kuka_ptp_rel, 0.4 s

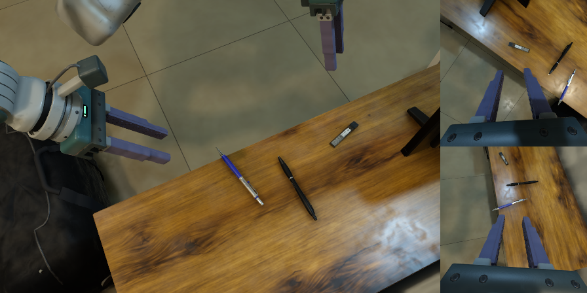R joints 43 26 -40 116 -115 85 -12, 341 11 187, 19 63 -75, 96 -26 2, 30. L joints -6 73 10 132 -117 93 78, 297 339 163, 33 11 -94, 64 -75 14, 35. Torso joints 230. Camera 610 6 671, -42 15 -89, 42 91 -4

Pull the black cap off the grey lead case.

R: PTP_REL {A1 3.22, A2 -7.34, A3 -6.87, A4 -10.64, A5 -3.75, A6 -3.13, A7 -10.18}
L: PTP_REL {A1 29.41, A2 -13.47, A3 -29.98, A4 -12.37, A5 -10.94, A6 12.76, A7 14.97}
SET_torso({t1 -0.9})
